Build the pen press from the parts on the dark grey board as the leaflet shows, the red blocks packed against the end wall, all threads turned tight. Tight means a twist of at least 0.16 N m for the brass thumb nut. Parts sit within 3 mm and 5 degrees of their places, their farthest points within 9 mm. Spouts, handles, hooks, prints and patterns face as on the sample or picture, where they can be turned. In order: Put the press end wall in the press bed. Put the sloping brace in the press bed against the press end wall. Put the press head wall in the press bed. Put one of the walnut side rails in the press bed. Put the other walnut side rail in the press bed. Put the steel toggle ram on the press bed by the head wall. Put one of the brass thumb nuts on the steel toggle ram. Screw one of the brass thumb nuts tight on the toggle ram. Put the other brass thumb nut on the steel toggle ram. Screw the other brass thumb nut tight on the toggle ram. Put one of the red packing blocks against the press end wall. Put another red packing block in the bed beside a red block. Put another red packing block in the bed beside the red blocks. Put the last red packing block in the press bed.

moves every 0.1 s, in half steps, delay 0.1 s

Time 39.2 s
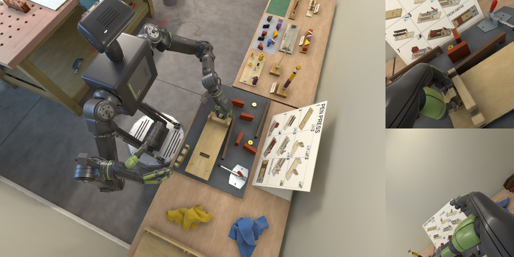C566 R467651293578509562563495423096t515488623i521606624m504606625r487607622l472604602e404723286 L531738374491598485411499546013t514469624i524440625m506441626r490457556l478458551e508712466

L499510503
Lt502483495
hold
hold
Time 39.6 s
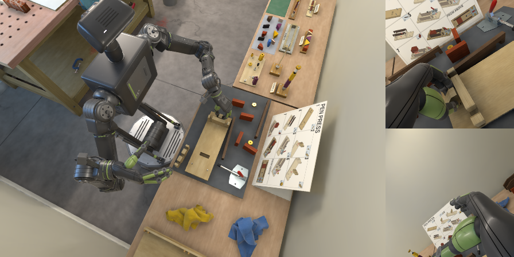C566 R467651293578509562563495423096t515488623i521606624m504606625r487607622l472604602e404723286 L531738374492598484411500546013t515469624i524440625m506442625r490457556l478458551e508713467

L500512504t503473489i498512496m500513494l500500501
L500518504t505461481i497518493m499519490
L500522504t505460480i497518492
L500526504m497519490
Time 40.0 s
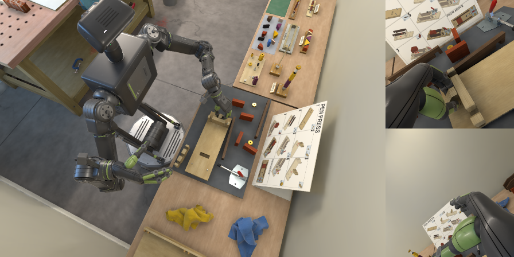C566 R467651293578509562563495423096t515488623i521606624m504606625r487607622l472604602e404723286 L531739374492598484411500546012t516468624i524441625m508442625r490457556l478458551e508713467

L499528503t502461480l500500499
L499534503t503461480i496518492
L500538504
L500540504
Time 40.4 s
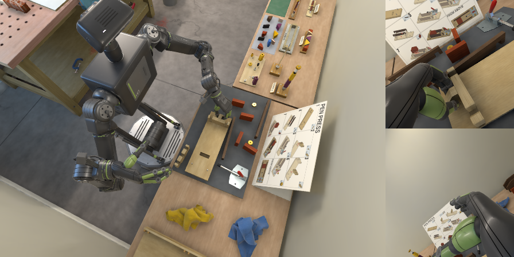C566 R466650293578509562563495423096t515488623i521606624m504606625r487607622l472604602e404723286 L531739373493598483411501546011t516468624i524441625m507442624r490457556l478458551e508714467

L500540504
hold
hold
L501528506502500504500
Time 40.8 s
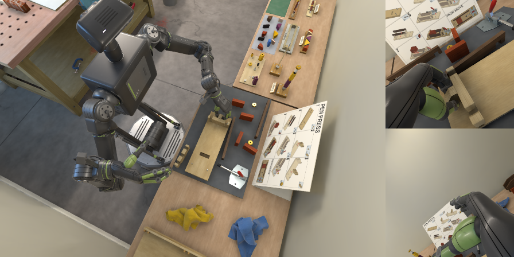C566 R466650293578509562563495423096t515488623i521606624m504606625r487607622l472604602e404723286 L531740373493598483411502546011t517468624i523442624m507443624r490457556l478458551e507714467

L501522506500500504500
L501516506497500504500
L501510506
R504498503 L501502506496500502500
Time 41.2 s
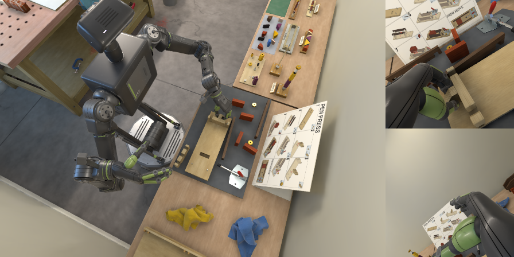C566 R467651293578509562563495423096t515488623i521606624m504606625r487607622l472604602e404723286 L531740374492598480411502546011t517468624i523441624m507443624r490457556l478458551e507714468

L501496506495498503500
L501490506494498501500
L500486504494500501500
hold
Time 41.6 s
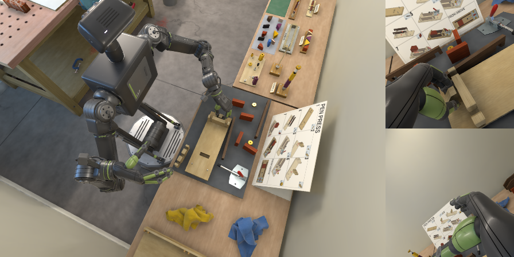C566 R468651293578509562563495423096t515488623i521606624m504606625r487607622l472604602e404723286 L531739374490597477411502546012t516468624i523441625m507442625r490457556l478458551e506714470

L498492501
Lt504461480m498519489
hold
Lt504464482i497517493m498518490
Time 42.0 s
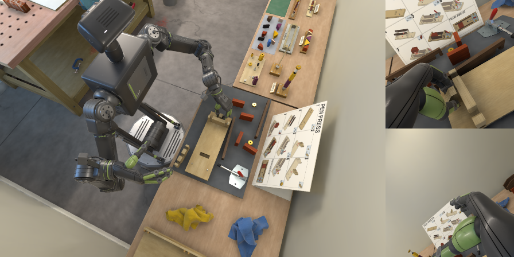C566 R467651293578509562563495423096t515488623i521606624m504606625r487607622l472604602e404723286 L531738374490597476411502546011t516468624i523441625m507442625r490457556l478458551e506714470

L499500503t503469487i498514495m499515493
Lt502473489i499512496m498513494e502494504
Lt500476491i499511496m497512494
L499498503t500478492i498510496m498511494
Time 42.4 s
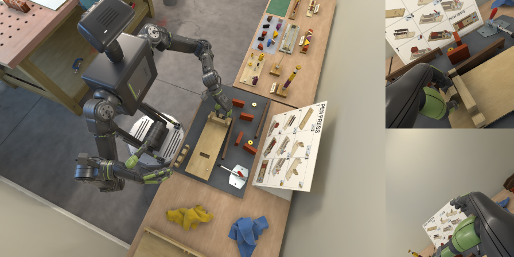C566 R467651293578509563563495423096t515488623i521606624m504606625r487607622l472604602e404723286 L531738374490597476411502546012t517468624i524441625m507442625r490457556l478458551e506714471

Lt500479493i498509497m499511495
Lt501480493m499510495
Lt501481494i499508498m499509496
L497500504500500496500
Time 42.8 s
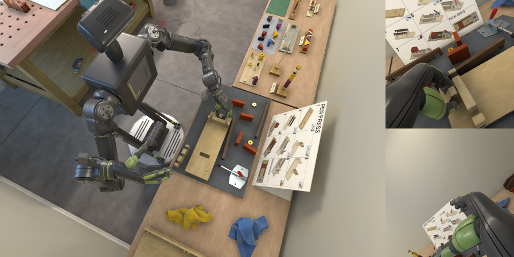C566 R467651293578509562563495423096t515488623i521606624m504606625r487607622l472604602e404723286 L532738374490597476411502546013t517469624i523441625m507442625r490457556l478458551e507713471

L496500502501502493500t500482494i499508497
Li499507497
hold
hold
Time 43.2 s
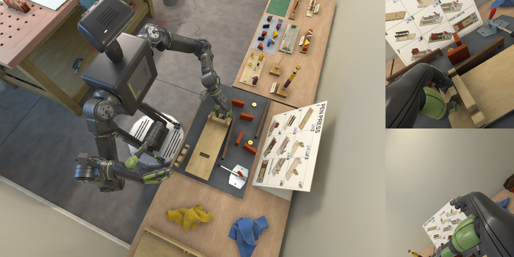C566 R467651293578509562563495423096t515488623i521606624m504606625r487607622l472604602e404723286 L531738374493597476412505547013t517469624i524441625m507442625r490457556l478458551e506714471

L499498503498498501500
hold
L499502503
L499506503
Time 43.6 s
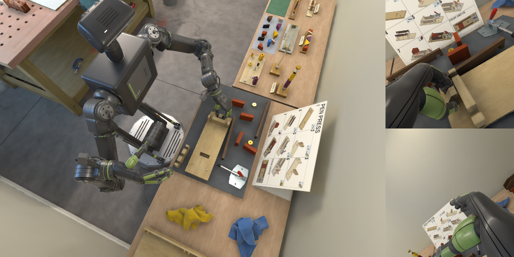C566 R467651293578509562563495423096t515488623i521606624m504606625r487607622l472604602e404723286 L531738374493597476411505546013t517469624i524441625m507442625r490457556l478458551e506714471

L499508503
L499508503
hold
hold
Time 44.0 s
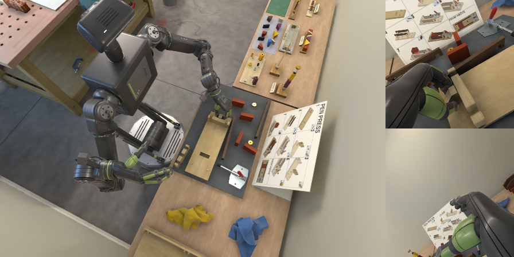C566 R467651293578509562563495423096t515488623i521606624m504606625r487607622l472604602e404723286 L531739374493597475411505546013t517469624i524441625m507442625r490457556l478458551e506714471

hold
L499510503t502473489i498512495m498513493l501500501
L499516503t504461481i497518492m498519489
L499518503t504461480i497519492
L499522503
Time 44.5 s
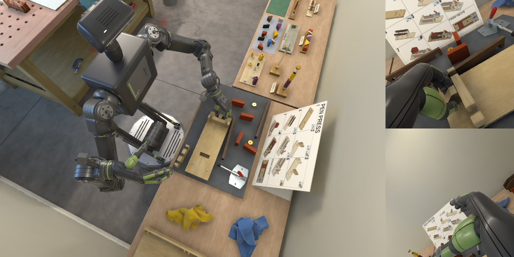C566 R467651293578509562563495423096t515488623i521606624m504606625r487607622l472604602e404723286 L531740374493597475411506546012t517469624i524441625m506443624r490457556l478458551e506715471

L499526503l500500499
L498528501
L498532501
L498534501
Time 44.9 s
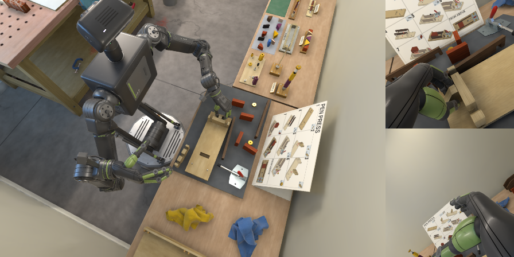C566 R467650293578509563563495423096t515488623i521606624m504606625r487607622l472604602e404723286 L531741374494596475411506546011t519468624i525441625m505443624r490457556l478458551e505715472

hold
hold
L499530503
hold
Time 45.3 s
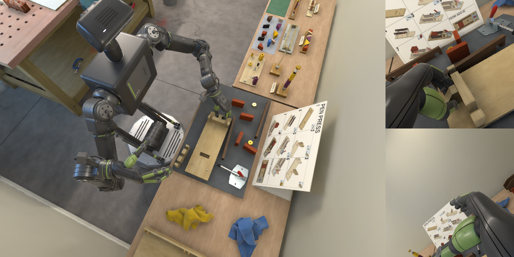C566 R467650293578509562563495423096t515488623i521606624m504606625r487607622l472604602e404723286 L531742374494596474411507546011t519468624i525441625m505443624r490457556l478458551e505716472

hold
L499526503
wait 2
L500526504495500503500
L501526506488500504500
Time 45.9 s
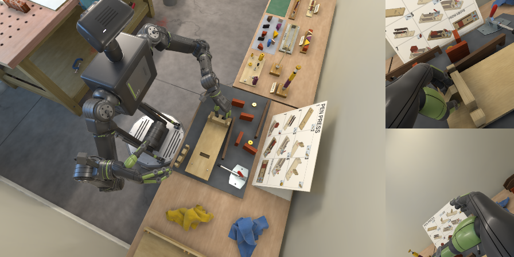C566 R467650293578509562563495423096t515488623i521606624m504606625r487607622l472604602e404723286 L532742374494596474411507546011t519468624i525441625m505443624r490457556l478458551e504716472

L500526504492500502500
hold
L499524503501500502500
hold
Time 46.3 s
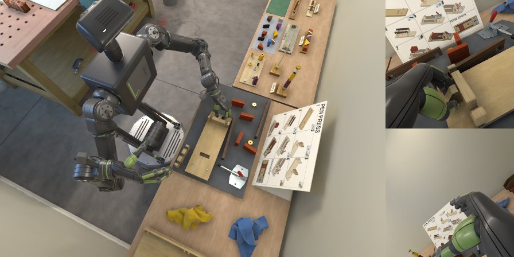C566 R467650293578509562563495423096t515488623i521606624m504606625r487607622l472604602e404723286 L531742374494594468412510546011t519468624i525441625m505443624r490457556l478458551e502717476

hold
hold
L499512503t500479493i497509497m500510496
L499502503500500500500t500501500i500501500m500501500
L498500501t500502500i500498500m500498500
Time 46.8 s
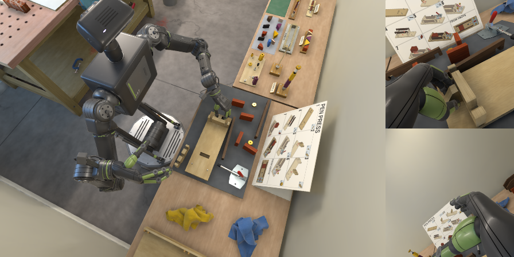C566 R467650293578509562563495423096t515488623i521606624m504606625r487607622l472604602e404723286 L531742375493594467412509546012t519468624i525440625m506443624r490457556l478458551e502717476

Lt500503500i501496500m500496500
L496500502t499508500i500490500m500488500r500501502l500501501
Lt497510500i499487500m500488500r500500504l501502505
L499490503t497506500i498488500r500501504l500501504
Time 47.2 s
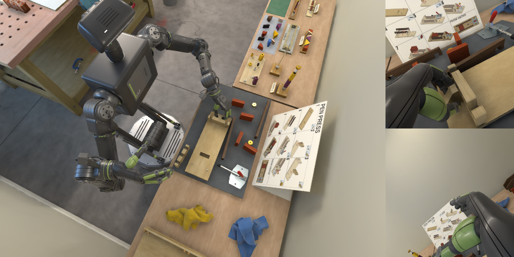C566 R467651293578509562563495423096t515488623i521606624m504606625r487607622l472604602e404723286 L531742374493594467412510546018t519472624i526437625m506439625r490457556l478458551e502717476

L501482506l501502504
L502466512i499500500r500503504l501501504
L502450517t499499500i500503500r500502504l501501504
L504436521r500501504
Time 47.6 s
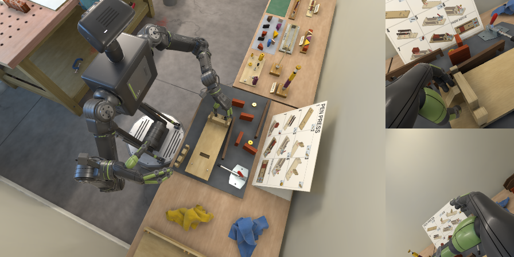C566 R467651293578509562563495423096t515488623i521606624m504606625r487607622l472604602e404723286 L532739376493594467412510546037t516479624i524425625m506428625r490459561l479461556e503715477

L499432516i500502500e519464506
L482448491r500500502
L461468464
L442480440501500502500l500500501
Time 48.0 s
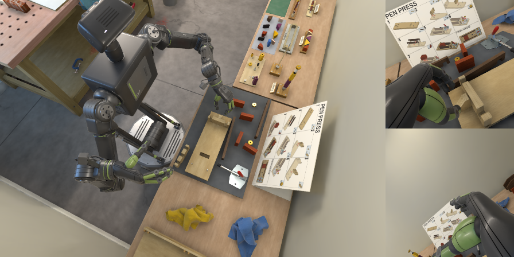C566 R467651293578509562563495423096t515488623i521606624m504606625r487607622l472604602e404723286 L532727378494594467412510546035t515478624i524428625m506428625r490460565l479461559e507710477

L434484429500500504500
L429486424498502505500
L430488426500502504500
L429490429500502504500e505502405
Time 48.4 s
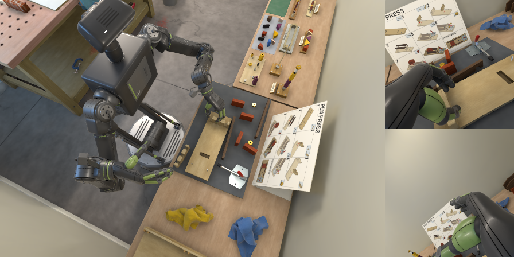C566 R467651293578509562563495422096t515488623i521606624m504606625r487607622l472604602e404723286 L517723362491594467412508546035t515478624i524428625m506428625r490460566l479461560e510712459

L428490427498502505500e498498406
L431490428
L430492426497502504500
L430496426498502505500
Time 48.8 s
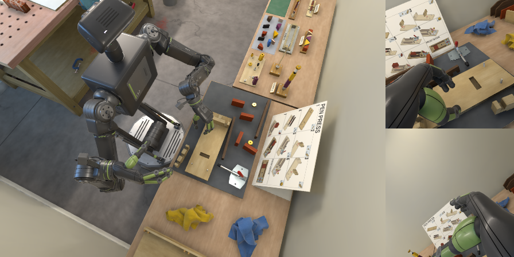C566 R467651293578509562563495423096t515488623i521606624m504606625r487607622l472604602e404723286 L502721346487593467412505547035t515478624i524428625m506428625r490460566l479461560e509713438

L431498428
L434504430499500503500e474490419
L439510435499500503500e486472433
L454518450e495466455
